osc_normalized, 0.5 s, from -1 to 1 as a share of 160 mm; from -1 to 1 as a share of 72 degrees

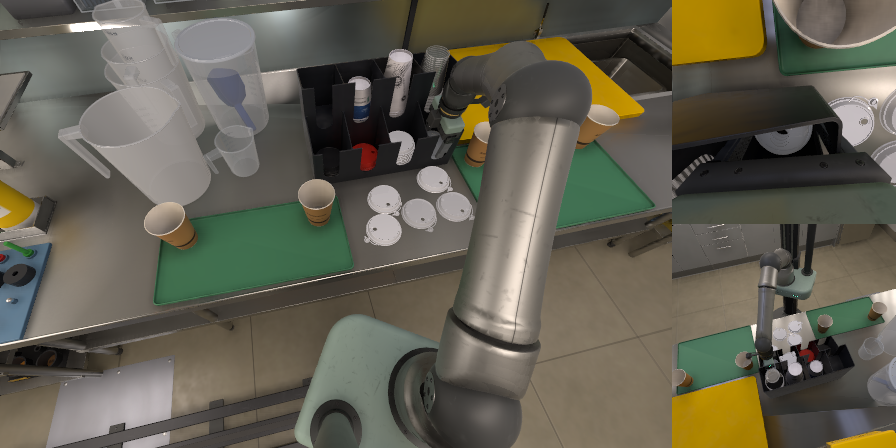R 693 120 62, 11 7 -99, -84 -53 -13, 92. Base. Head 20 60. Camera -5 173 672, 47 17 -87, 35 -94 0

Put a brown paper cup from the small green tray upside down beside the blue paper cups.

[-0.100, -0.060, 0.463, -0.001, 0.006, 0.000, -0.67, 0.000, 0.000, 0.000, 0.000, 0.000]
